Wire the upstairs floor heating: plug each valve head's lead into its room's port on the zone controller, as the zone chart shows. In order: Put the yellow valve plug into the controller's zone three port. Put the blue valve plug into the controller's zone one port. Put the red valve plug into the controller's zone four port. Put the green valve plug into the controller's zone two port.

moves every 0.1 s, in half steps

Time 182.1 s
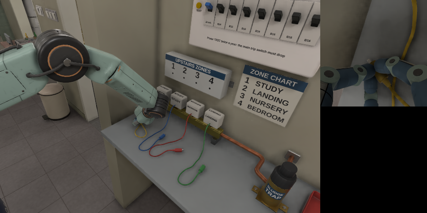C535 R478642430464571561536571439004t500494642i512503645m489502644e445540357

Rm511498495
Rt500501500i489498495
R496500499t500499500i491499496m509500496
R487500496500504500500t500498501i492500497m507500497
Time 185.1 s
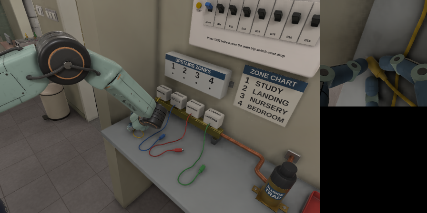C535 R472644425459564565534577446019t500483647i517507647m484506646e446541355

Ri502503503
hold
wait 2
Ri489498496m509498497
Ri488499496m511498496
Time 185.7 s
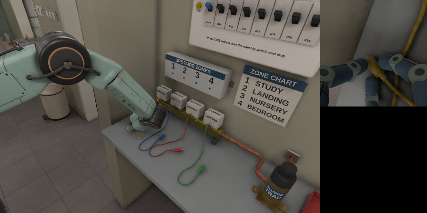C535 R472645425459564565534577446018t500483647i516505648m484506647e446541355

Ri490500496m509498496
Ri493502498m506501498
hold
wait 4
R499498502
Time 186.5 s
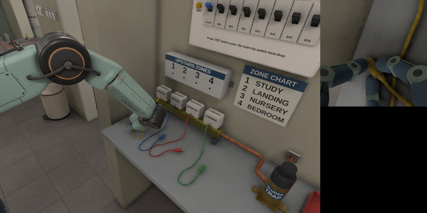C535 R472645426459564565534577446014t500483647i513505647m487505646e446541355

R499492502
R500480500
R500472500i493499498
R500480500
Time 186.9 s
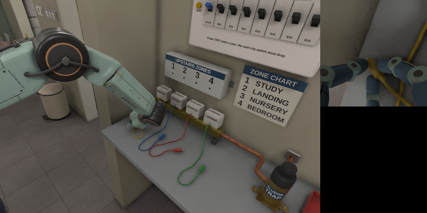C535 R472641426459564565534577446015t500483647i513506648m487506646e445538355

Ri493499497
hold
hold
Ri485493492m515493492
